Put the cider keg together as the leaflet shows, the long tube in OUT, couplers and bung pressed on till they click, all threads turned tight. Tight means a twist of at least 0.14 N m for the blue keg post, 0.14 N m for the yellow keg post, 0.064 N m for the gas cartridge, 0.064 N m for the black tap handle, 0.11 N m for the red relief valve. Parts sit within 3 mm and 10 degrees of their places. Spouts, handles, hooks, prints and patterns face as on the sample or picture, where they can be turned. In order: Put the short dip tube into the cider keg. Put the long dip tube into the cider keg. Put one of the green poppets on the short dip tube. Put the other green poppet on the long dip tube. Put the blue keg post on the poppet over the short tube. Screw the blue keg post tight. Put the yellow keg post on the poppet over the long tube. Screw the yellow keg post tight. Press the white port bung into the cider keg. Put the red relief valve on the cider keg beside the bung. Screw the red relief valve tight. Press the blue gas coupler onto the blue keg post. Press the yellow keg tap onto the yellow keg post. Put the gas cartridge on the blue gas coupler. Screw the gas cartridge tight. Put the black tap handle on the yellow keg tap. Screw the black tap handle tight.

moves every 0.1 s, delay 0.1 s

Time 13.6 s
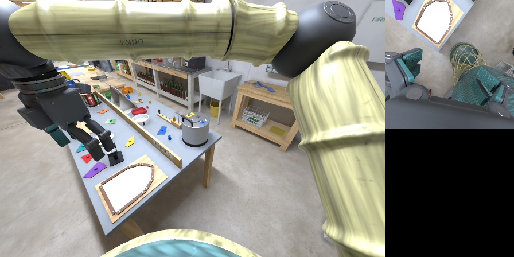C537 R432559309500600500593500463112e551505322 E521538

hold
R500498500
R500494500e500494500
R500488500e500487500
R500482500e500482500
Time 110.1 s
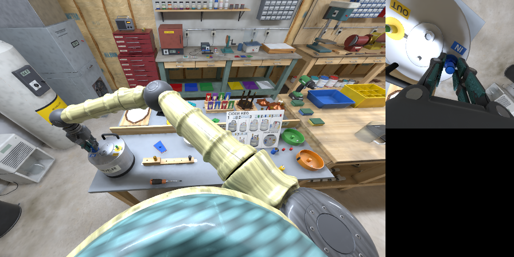C547 R350659359500600500409500459026e467570357 E480548

R500500500500452500500
R500500500500461500484
R500500500500477500500
R500499500501491500500
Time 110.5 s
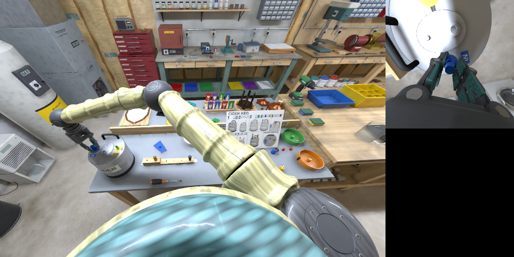C547 R350659358500600499459499409022e467570357 E480548

hold
R501500500500500500500
R501500500500500500494
Re508540506
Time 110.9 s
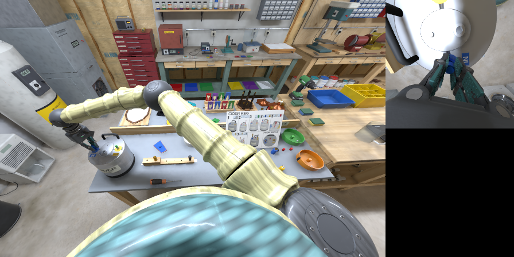C547 R350659359500600500464500407015e467570357 E480548

hold
hold
hold
hold
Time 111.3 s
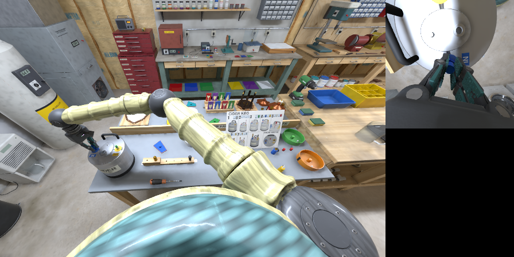C548 R350659358500600500464500407015e469580358 E480548

R501500500499521500500
R501500500499542500500e501500500
R501500500500549500500
R501500500500550500500e501499500
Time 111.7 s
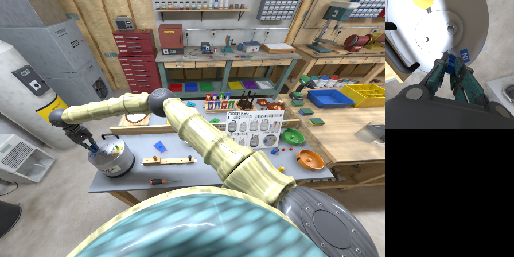C548 R350659358500600500437500422015e469580358 E480548

R501500500499550500500
R501500500499550500500e500500500
R501500500500549500500
R501500500500550500500e500499500
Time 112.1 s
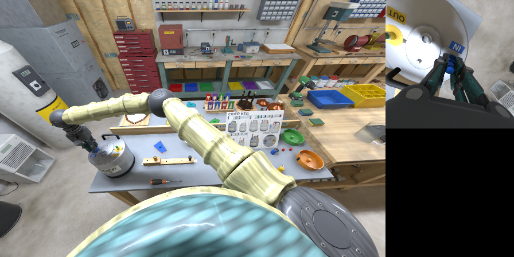C547 R350660358500600500401500486015e468580358 E480548

R501500500500550500500
R501500500500550501500e500498501
R501500500500550501500e501499501
R501500500500550501500e502500502
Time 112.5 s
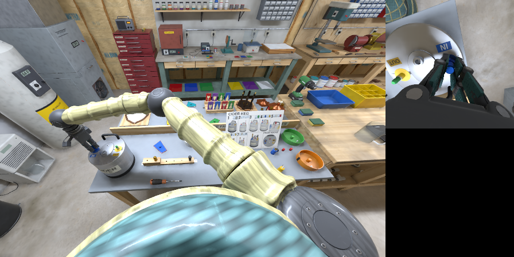C547 R350660358500600500418500558015e468578358 E480548

R501500500500550501500
R501500500500550500500e501498500
R501500500500549500500
R501500500500549500500e501499500
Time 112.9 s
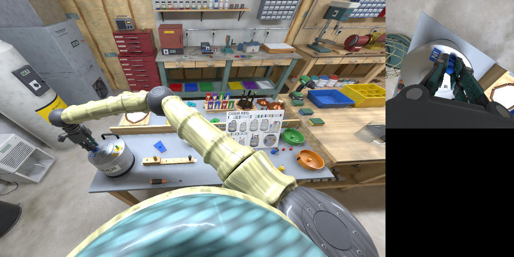C548 R350659358500600500480500598015e468577358 E480548

R501500500500550500500
R501500500500550501500e501496501
R501500500500549501500e500498501
R501500500500549500500
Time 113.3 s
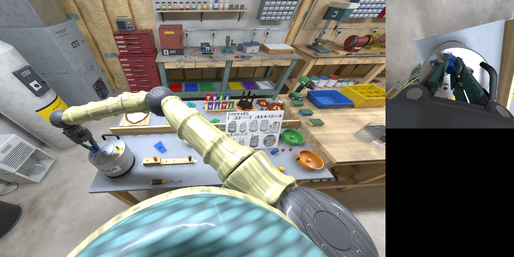C547 R350660358500600500553500585015e468577357 E480548

R501500500500550501500e501497501
R501500500500550501500
R501500500500550501500e501496502
R501500500500551501500
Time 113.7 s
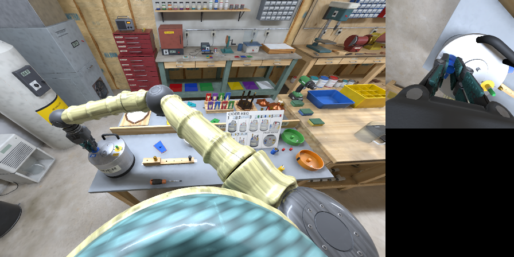C547 R350660358500600500599500517015e467574357 E480548

R501500500499552501500e501498502
R501500500500552501500
R501500500500552501500e500497501
R501500500500551501511
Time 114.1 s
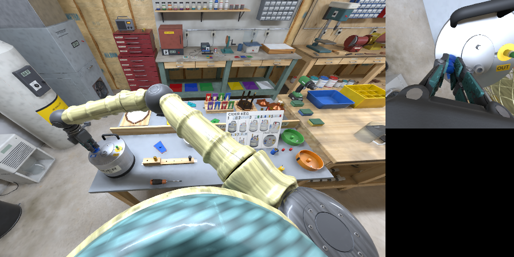C547 R350660358500600500587500450015e467573357 E480548

R501500500500538501500e498490499
R501500500500519500500
R500499500500492500500e503510503
R500499500500465500500e505515505
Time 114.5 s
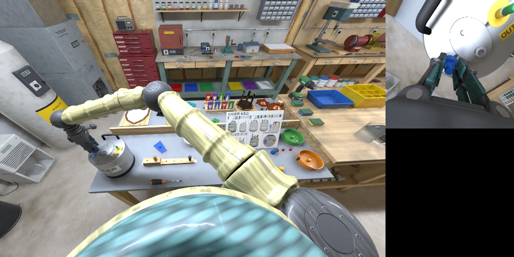C547 R350660358500600500548500412026e466570356 E480548

R501501500500452500500e503510504
R500500500500451500500
R499499500500451500500
R499500499500451500500
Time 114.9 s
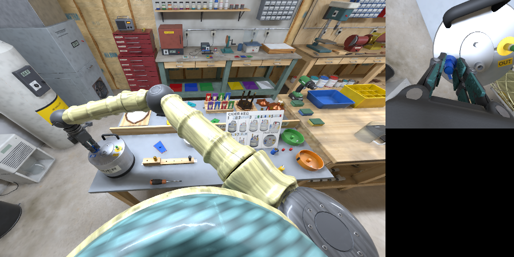C548 R350660359500600500590500457026e468575357 E480548

R500500500501451500500
R501500500501451500500
R501500500500451499500
R500499500500451499500
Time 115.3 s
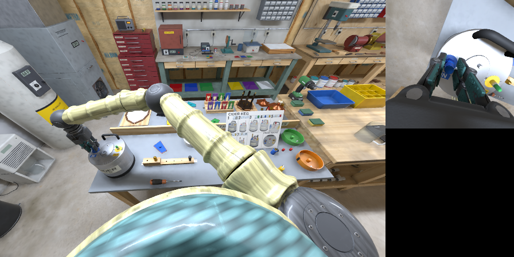C548 R350660358500600500595500530026e467573357 E480548

R500500499500451500500
R500500499500451500500
R500500500500451500500
R500500500501451500500
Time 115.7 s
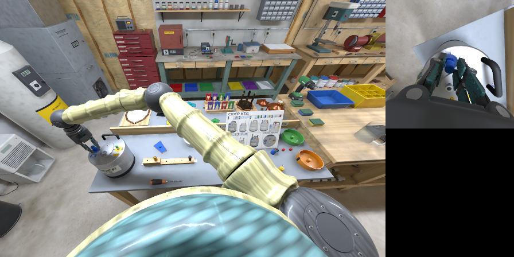C547 R350660358500600500549500587026e467572357 E480548

R500500500501451500500
R500499500500451500500
R500499500500451500500
R500500500500451500500
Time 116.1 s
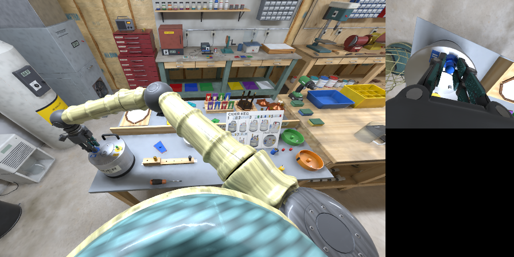C547 R350660358500600500476500597026e467572357 E480548

R500500500500451500500
R500500500501451500500
R500500500501451500500
R500499500500451500500
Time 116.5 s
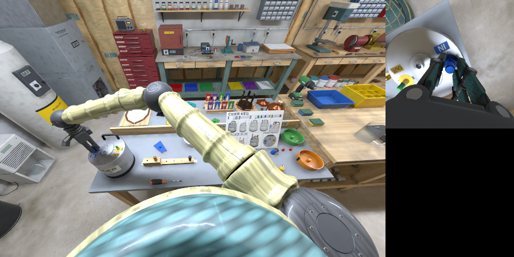C547 R350660359500600500416500554026e467571357 E480548

R500499500500451500500
R500500500500451500500
R501500499501451500500
R501500499501451500500
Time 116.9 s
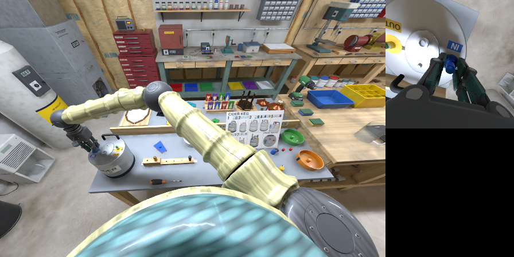C547 R350660359500600500402500482026e467571356 E480548

R500499500500451500500
R500500500500451499500
R500500500500456499484
R500500500500472500500
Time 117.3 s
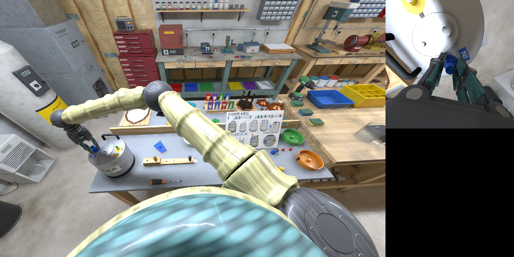C547 R350660358500600500440500420026e466571356 E480548

R500499500500488501500
Re510544507
hold
R501500501500500500500
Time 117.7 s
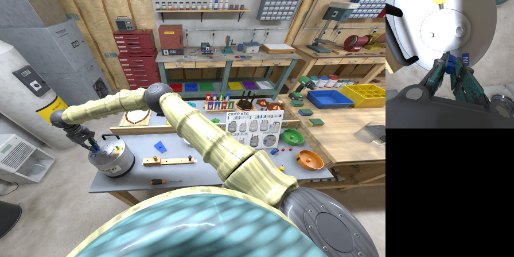C547 R350660358500600500464500407016e468577358 E480548

hold
R501500500500501500492
R501500500500501500500
hold
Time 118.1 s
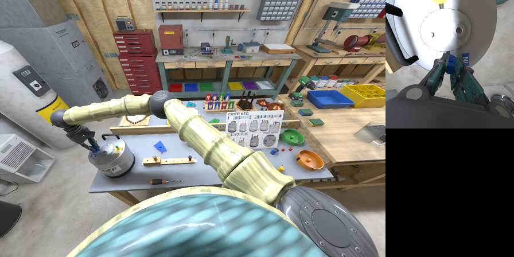C547 R350660359500600500464499407016e469582358 E480548

hold
R501500500500522500500e499499500
R501500500500544500500e499499500
R501500501500551500500e499498500
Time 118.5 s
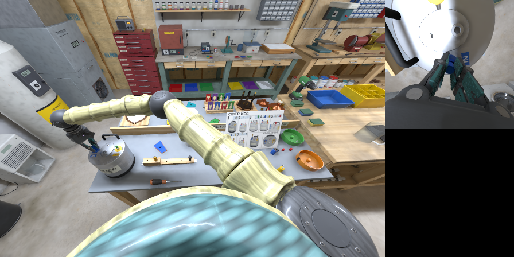C547 R350661358500600500452500412016e469582358 E480548

R501500501500552500500e499498500
R501500501500552500500e500499500
R501500501500552500500e500500500
R501500501500552500500
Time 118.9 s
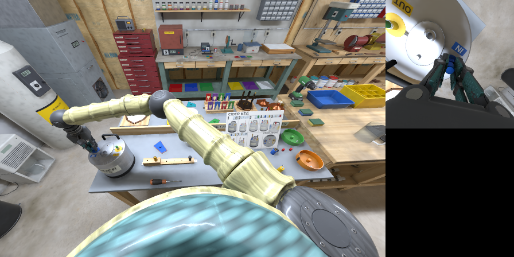C547 R350661358500600500405500470016e469581358 E480548

R502500501500552500500e501497501
R502500501500552500500e500499501
R502500501500553500500e501500501
R502500501500552500500
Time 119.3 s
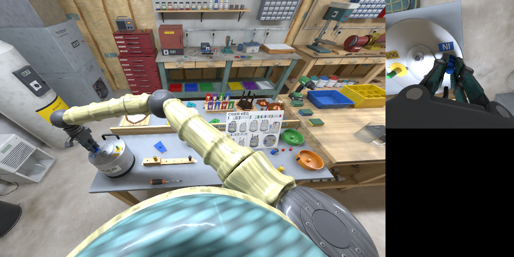C547 R350660358500600500416500555016e469580358 E480548

R502500500500552500500e499498500
R502500500500552500500
R502500500500552500500e500498501
R502500500500552500500
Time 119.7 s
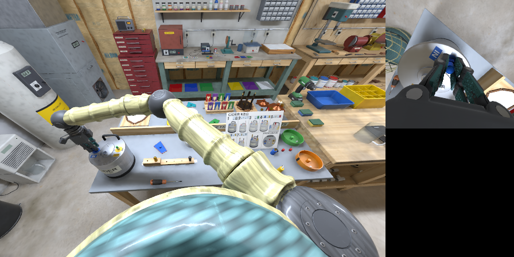C547 R350662358500600500470500595015e469580358 E480548

R502500500500552500500e499498500
R502500500500552500500e499499500
R502500500500552500500
R502500500499553500500e499497500
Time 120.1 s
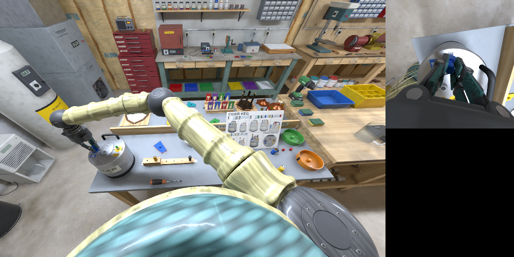C547 R350660358500600500545500589015e468578358 E480548

R502500500499552500500e502501501
R502500500500552501500
R502500500500552501500e500496501
R502500500500551501500e501498502
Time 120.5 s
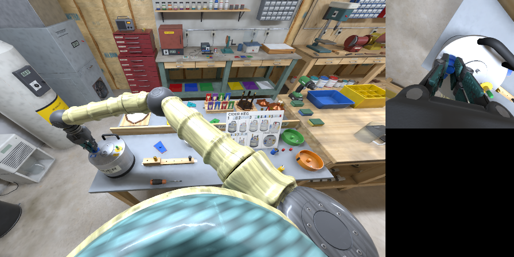C547 R350661358500600500598500521015e468577357 E480548

R501500500500545501500
R502500500500537501500e501498502
R501500500500529501500
R502500500500522501500
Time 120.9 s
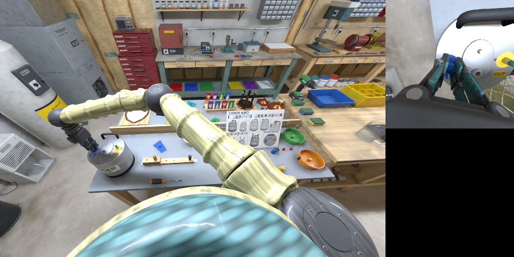C547 R350659358501600500592500462015e468574357 E480548

R502500500500515500500
hold
hold
R501499500500500500500
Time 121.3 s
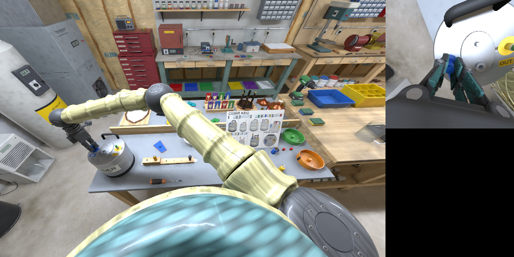C547 R350659358500600500586500448015e468573357 E480548

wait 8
R500499500500500500515
hold
hold
hold
